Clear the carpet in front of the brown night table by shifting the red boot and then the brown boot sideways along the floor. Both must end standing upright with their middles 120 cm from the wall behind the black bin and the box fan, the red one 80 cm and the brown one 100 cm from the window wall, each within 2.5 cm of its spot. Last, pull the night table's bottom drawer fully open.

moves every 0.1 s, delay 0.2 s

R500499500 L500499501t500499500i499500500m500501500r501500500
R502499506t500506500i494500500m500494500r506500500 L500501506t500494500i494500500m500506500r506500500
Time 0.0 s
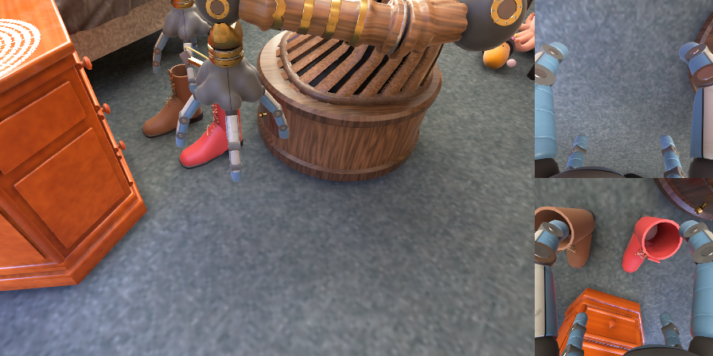C549 R448636482500600500512500401196t500390679i609500679m500609679r391500679e526575551 L485620386500600500488500599195t500610679i610500679m500390679r390500679e589556386

R505500515t500512500i489500500m500489500r511500500 L498504515500502500500t500488500i488500500m500512500r512500500
R507500527t500511500i489500500m500489500r511500500 L496507526500503500500t500489500i488500500m500512500r512500500
R509499538t500508500i489500500m500489500r511500500 L494509534500503500500t500491500i489500500m500511500r511500500e493506505
R511500545t500505500i489500500m500489500r511500500 L494510537500504500500t500495500i489500500m500511500r511500500e491506505
R513500547t500505500i489500500m500489500r511500500 L494511538500504500500t500495500i489500500m500511500r511500500e490507507
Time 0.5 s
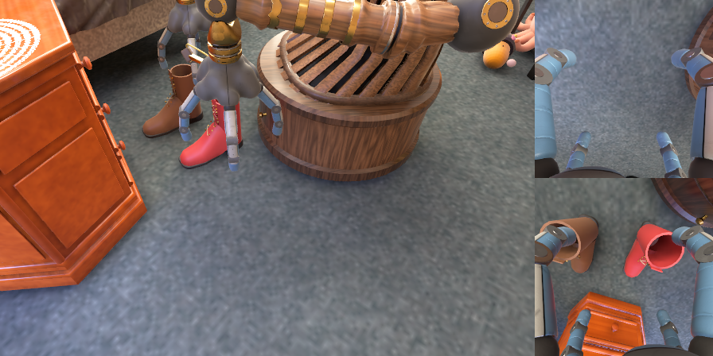C549 R450636491500600500512500401176t500402679i598500679m500598679r402500679e531576554 L484623394500600500491500600175t500597679i597500679m500403679r403500679e588557387

R513500548t500506500i489500500m500489500r511500500 L494511538500504500500t500494500i489500500m500511500r511500500e490507508
R512500548t500507500i489500500m500489500r511500500 L494511537500504500500t500493500i489500500m500511500r511500500e489507508
R512500548t500508500i489500500m500489500r511500500 L494511537500504500500t500492500i489500500m500511500r511500500e488508509
R512500549t500508500i490500500m500490500r510500500 L494511537500504501500t500492500i488500500m500511500r511500500e487508510
R513500549t500509500i496500500m500496500r504500500 L493511538500504501500t500491500i490500500m500510500r510500500e487509511
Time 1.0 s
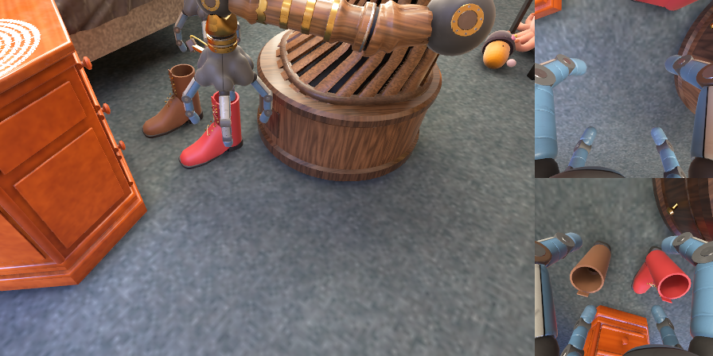C549 R457636517500600499512499401149t500412679i581500679m500581679r419500679e548576563 L480630414500600500498500600148t500588679i580500679m500420679r420500679e582561391

R513500548t500509500i496500500m500496500r504500500 L494511538500504500500t500491500i495500500m500505500r505500500e486509512
R512500548t500509500 L494511538500504500500t500491500i497500500m500504500r504500500e485508513
R512500548t500504500i487500499m500487499r513500499 L494511537500504500500t500491500m500502500e485508514
R513500548t500499500i499500500m500499500r501500500 L494511538501504500500t500498499i492500499m500508499r508500499e485509515
R513500549t500500499i500500499m500500499r500500499 L494511537500503501500t500490499i480500497m500519497r519500497e485509516
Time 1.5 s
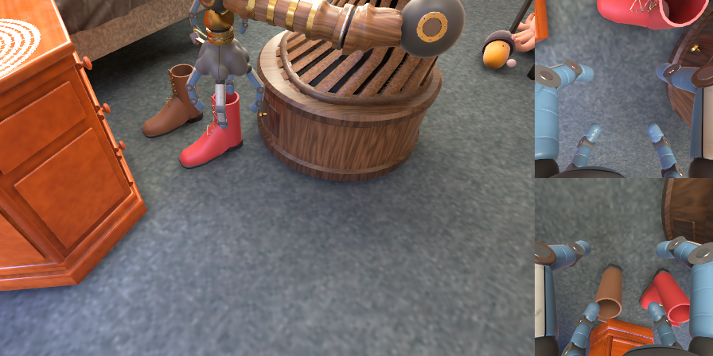C549 R464636544500600499512499401127t500426679i573500679m500573679r427500679e564574568 L477636435500600500506500600124t500573679i570500679m500430679r430500679e574566397

R512500547t500502500i505500500m500505500r495500500 L494511538500504501500t500497500i497500500m500502500r502500500e485508517
R511500544t500503500 L493510538500504500500t500499500i507500501m500493501r493500501e485508519
R509500536 L494511537500504500500e485508521
R508500527 L494511537500504500500t500502500e487507521
R504499516 L494511537501504501500e487507522
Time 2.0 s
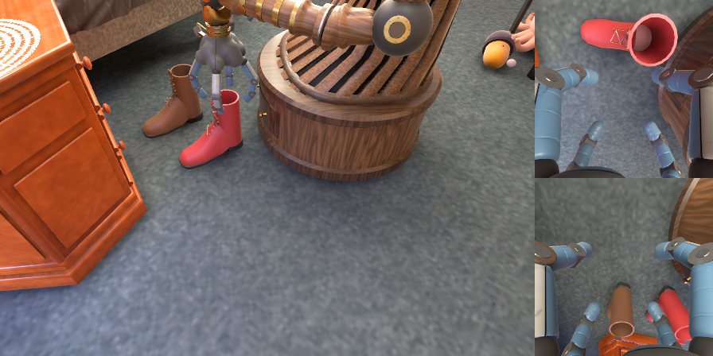C549 R471636569500600499512499401124t500428679i571500679m500571679r429500679e574572571 L473643456501600499513501599113t500568679i565500679m500435679r435500679e566570407

L494511538501504501500e488507523
L495509532500503501500e489505521
L496507525500502500500e491503517
L498504515e495502511
L499501506500501501500
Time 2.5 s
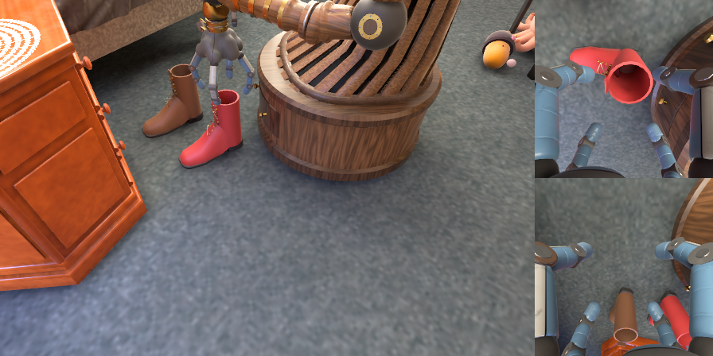C549 R472636575500600500512500401124t500428679i572500679m500572679r428500679e576571571 L470649475500600499520501598118t500569679i569500679m500431679r431500679e559574420

R501499500
hold
hold
hold
L502507501501500500500t500497500i497500500m500503500r503500500
L503517501t500495500i495500500m500505500r505500500
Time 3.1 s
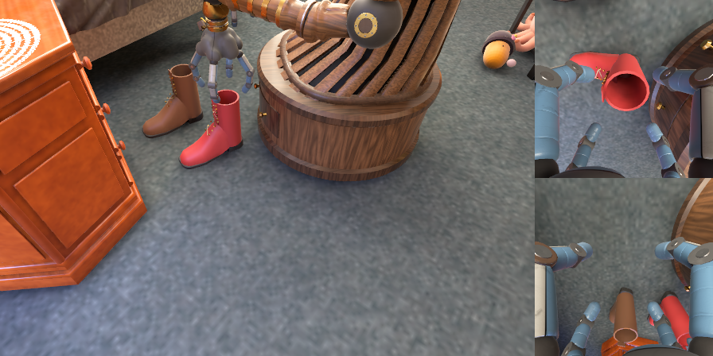C549 R472636575500600500512500401124t500428679i572500679m500572679r428500679e576571571 L470650478500600499521501598118t500569679i569500679m500431679r431500679e557575423

L503526501t500495500
L502531501t500493500i493500500m500507500r507500500
L501533500t500495500
L501532500t500495500i495500500m500505500r505500500
L501526500t500495500i495500500m500505500r505500500e496501503
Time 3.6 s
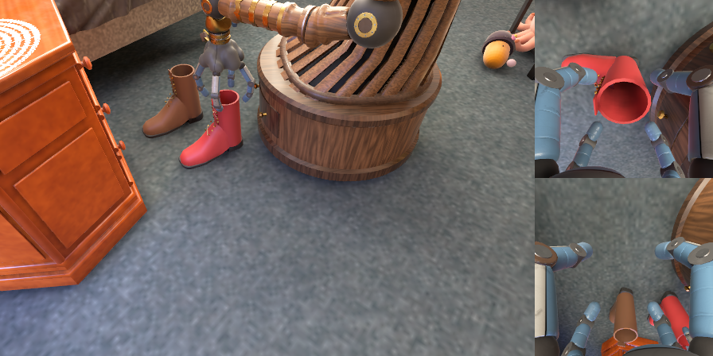C549 R472636575500600500512500401124t500428679i572500679m500572679r428500679e576571571 L471661479500600500521500598107t500563679i563500679m500436679r437500679e558575424

L500518500t500497500i496500499m500504499r504500499
L500509500t500490497i484500496m500516496r516500496
Lt500498499i496500499m500504499r504500499
L501499500500501500500t500492499i489500498m500511498r511500498
Lt500501502i504500502m500496502r496500502
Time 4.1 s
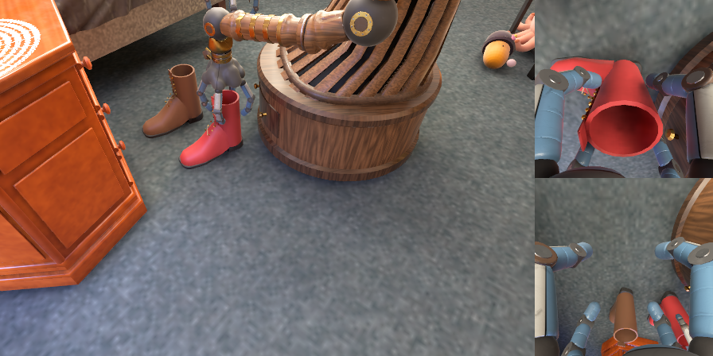C549 R472636575500600500512500401124t500428679i572500679m500572679r428500679e576571571 L471673479500600500521500598089t500555678i554500678m500446678r446500678e556575426

Lt500495502
Lt500499500i496500500m500504500r504500500
Lt500487496i478500494m500522494r522500494
Lt500478491i465500487m500535487r535500487
Lt500476490i464500485m500536485r534500485
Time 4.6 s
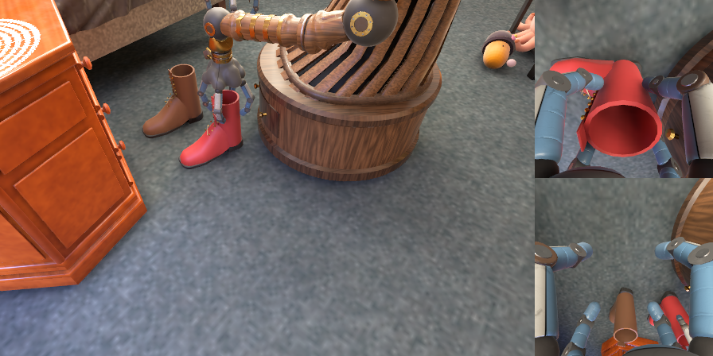C549 R472636575500600500512500401124t500428679i572500679m500572679r428500679e576571571 L471673479500600500522500598082t500549679i552500679m500448679r448500679e556575426

hold
L500499500t500477491r533499486
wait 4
L500498500
hold
hold
L502497491
L505497480501501500500
L509498467500502500500
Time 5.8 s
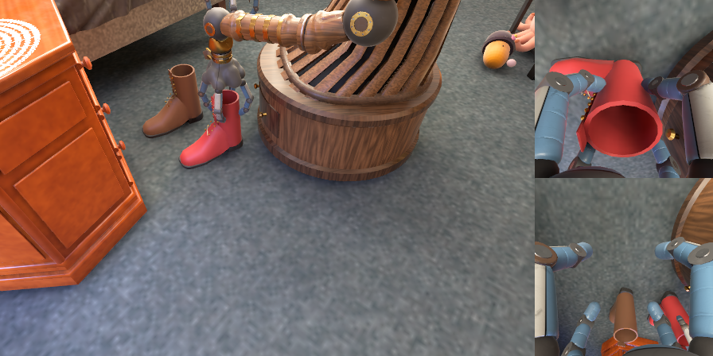C549 R472636575500600500512500401124t500428679i572500679m500572679r428500679e576571571 L471673478500600500522500598076t500548678i549500678m500452678r453501678e556575426

L511498458500502500500e512492465
L513498451500502500500e514489461
L514497449500503500500e516488463
L514497448499502500500e517487465
L514498448499502500500e517486467
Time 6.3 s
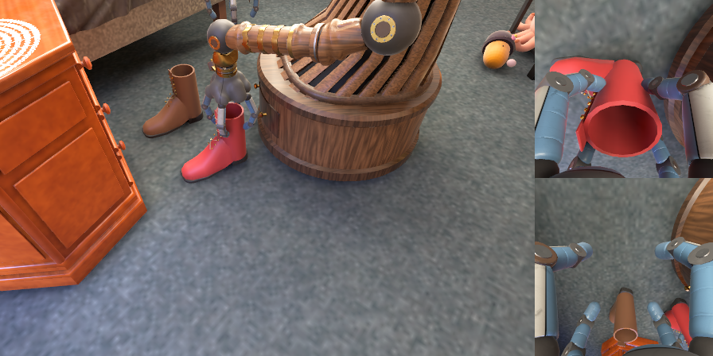C549 R472636575500600500512500401124t500428679i572500679m500572679r428500679e576571571 L476672457500600501526499596076t500548678i549500678m501452678r453500678e562572411

L513499449500503501500e517485469
L514499449500503501500e516484470
L514498449499503500500e515483471
L514498448499503500500e515483473
L514498448499503501500e515482475
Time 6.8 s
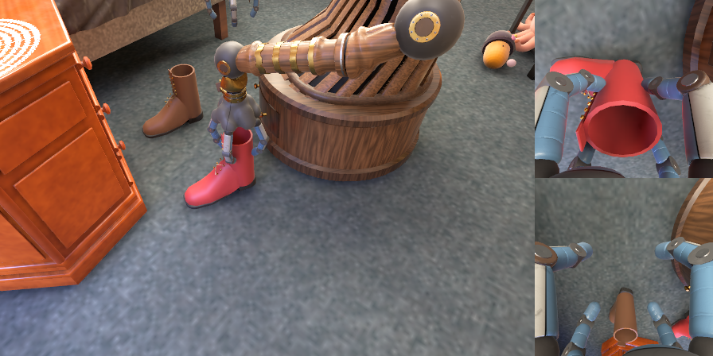C549 R473636575500600500512500401124t500428679i572500679m500572679r428500679e576571571 L484672429501600501532499595076t500548678i549500678m501452678r453500678e571564393

L514498449499503501500t500478491i465501485m498535485r533500486e514482476
L513498449e512482478
L513498449500502501500e512482479
L514498448499503501500e511481479
L514498449499503501500e510482480
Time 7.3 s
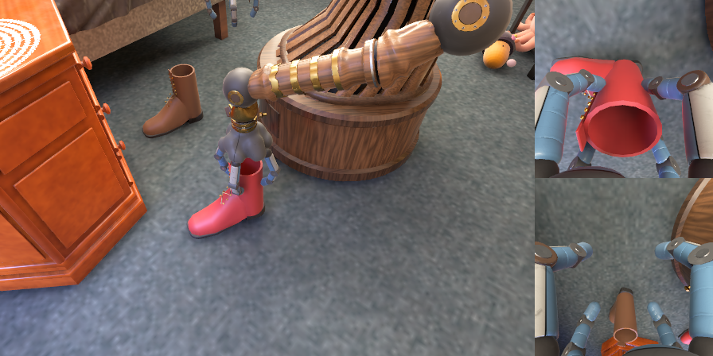C549 R472636575500600500512500401124t500428679i572500679m500572679r428500679e576571571 L491672400501600501537499593076t500548678i549500678m500452678r453501678e579554379

L514498449499503500500e508482482
L514497449499503501500e507483483
L515497448499503501500e506483484
L514498449500503501500e504484485
L513498449499503501500e502485486
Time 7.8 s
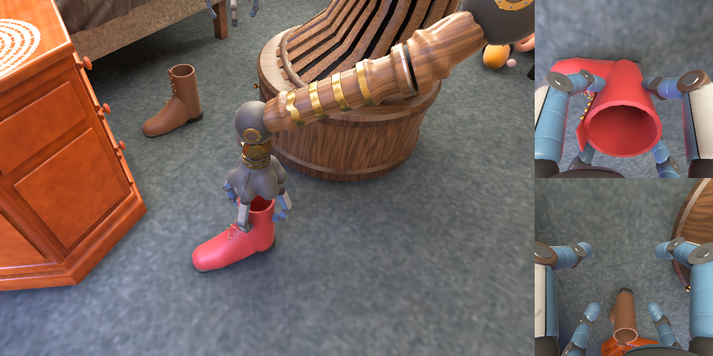C549 R472636575500600500512500401124t500428679i572500679m500572679r428500679e576571571 L499672372501600501543499590076t500548678i549500678m500452678r453501678e583544368

L514498449499502501500e500486487
L514497449499502501500
L515497448499503500500
L514497449499503500500e498497496
L514497449499502501500e500503501
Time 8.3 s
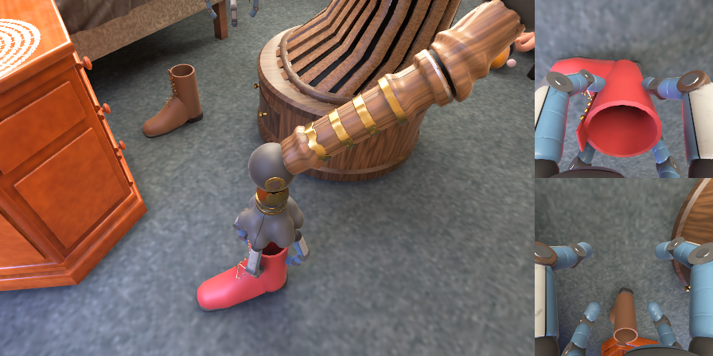C549 R472636575500600500512500401124t500428679i572500679m500572679r428500679e576571571 L506673343500600501548499588076t500548678i549500678m500452678r453501678e583535360

L513498453499502501500
L512498458498502500500
L509497467498502500500
L506497478
L503497489
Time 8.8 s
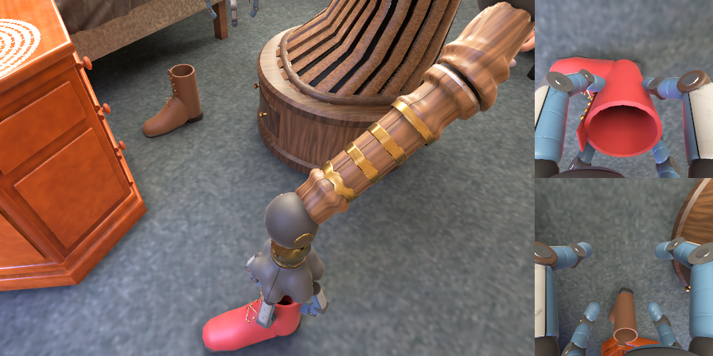C549 R473636575500600500512500401124t500428679i572500679m500572679r428500679e576571571 L513673318501600501553499585076t500548678i549501678m501452678r453501678e580534358

hold
hold
Lt500478492i464502485m498535485
L500499500500500501500t500483495i472502490m498527490r525500491
L500500500t500494498i490501497m499509497r509500497
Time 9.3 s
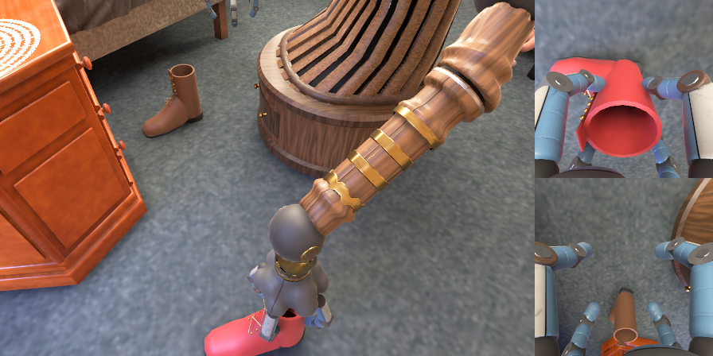C549 R472636575500600500512500401124t500428679i572500679m500572679r428500679e576571571 L514672314501600500554499584076t500548678i549500678m500452678r453501678e579534357

L500500500t500500499i501500500m500499500r500499500
Lt500501499i501500500r499499500
Lt500501500i502500500m500498500r499499500
Lt500501500i502500500m500498500r499499500
Lt500505500i505500500m500494500r494499500
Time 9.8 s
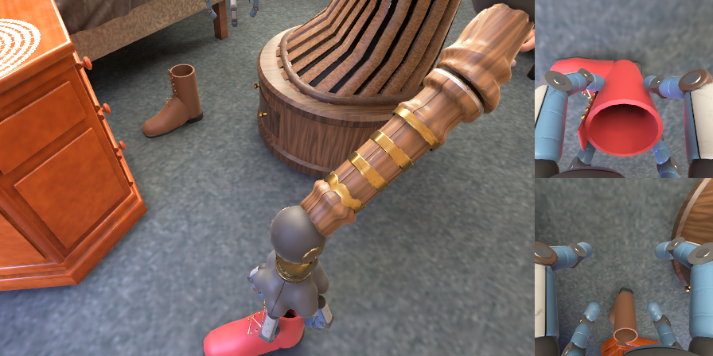C549 R472636575500600500512500401124t500428679i572500679m500572679r428500679e576571571 L514673314500600500554500584081t500551678i551501679m500450678r451501678e578534357

L500499501t500506500r493499500
hold
Li503499500m500497500r496500500
Lt500502500i503499500m500497500r497500500
L500497500t500503500i504500500m500496500r496500500
L500488500t500509500i509500500m500491500r491500500
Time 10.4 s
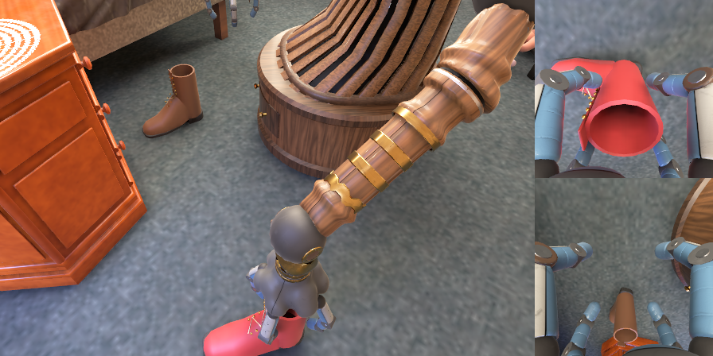C549 R473636575500600500512500401124t500428679i572500679m500572679r428500679e576571571 L514673314500600500554500584093t500557678i556500679m500444678r443500678e578534358

L501477500t500510500i510500500m500489500r490500500e515494499
L501463501t500508500e525498506
L500454502t500504500e530505514
L497449505t500501500i502500500e528506515
L494453513t500501500e522508516
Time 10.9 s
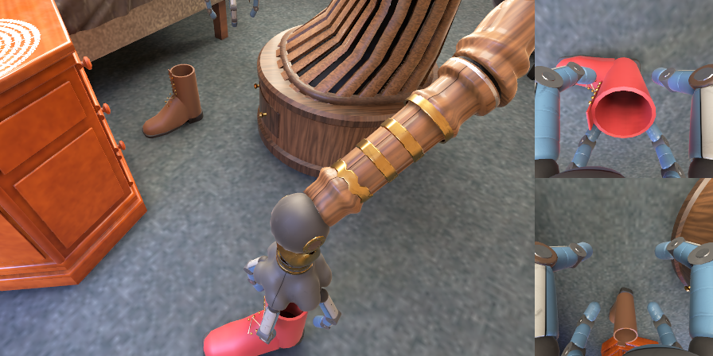C549 R472636575500600500512500401124t500428679i572500679m500572679r428500679e576571571 L514664314500600500554500584115t500567678i567500679m500433679r433500678e586532358

L489468528t500500501r499500501e514510516
L482485542500499499500
L479495549500498499500
L479499550501497500500
L478501551501497500500
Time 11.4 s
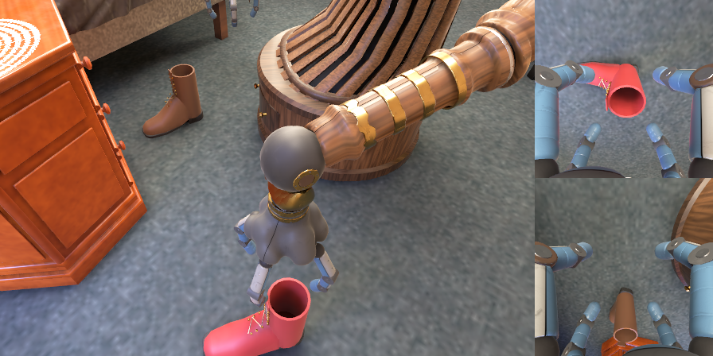C549 R473636575500600500512500401124t500428679i572500679m500572679r428500679e576571571 L509644325500600500553500585118t500569679i568500679m500431678r431500679e597537367

L479501551e493514511
L479501550500498500500e492513511
L479501550500497500500e490515513
L479501550501497500500e488516513
L479500550501498500500e487517514
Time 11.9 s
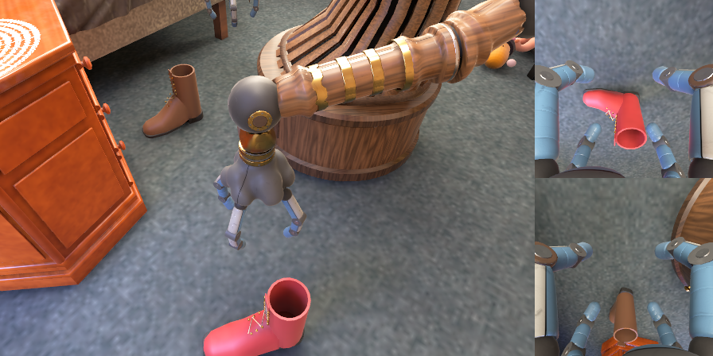C549 R472636575500600500512500401124t500428679i572500679m500572679r428500679e576571571 L497644353500600500549500587118t500568679i568500679m500431678r431500679e595545374

L479500550500498500500e486517515
L479501550500498500500e484516515
L479501550500497500500e482516516
L479500550500497500500e481517517
L479500549500498500500e480517518
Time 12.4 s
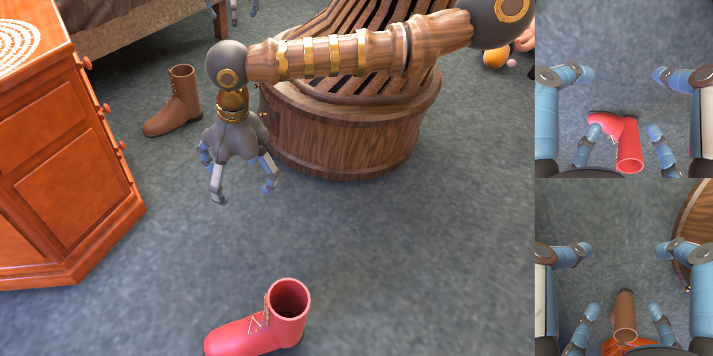C549 R472636575500600500512500401124t500428679i572500679m500572679r428500679e576571571 L486645380500600500545500590118t500568679i568500679m500431678r431500679e587554382

L479501549500498500500e479517520
L479500549500497501500e479516522
L479500550e478516523
L479501550500498500500e476516525
L479501550500497500500e476515528
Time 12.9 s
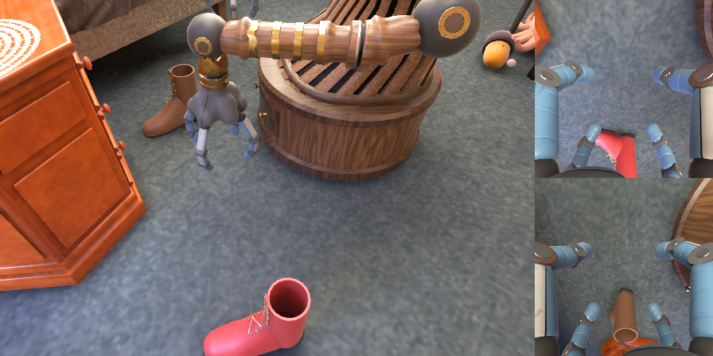C549 R472636575500600500512500401124t500428679i572500679m500572679r428500679e576571571 L474646408500600500540500592118t500568679i568500679m500431678r431500679e576563393

L479500550500497500500e476514531
L480500549500498500500e477513533
L479501549500498501500e477512536
L479501549500497501500e478511540
L479500550e478510543
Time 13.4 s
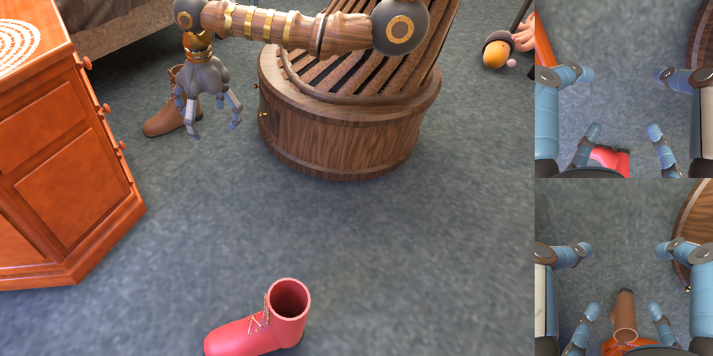C549 R472636575500600500512500401124t500428679i572500679m500572679r428500679e576571571 L463646435500600500535500594118t500568679i568500679m500431678r431500679e563571409

L480500550500498500500e479508546
L480501550500497500500
L479501550500497501500
L479500549499498501500
L479500549499498501500
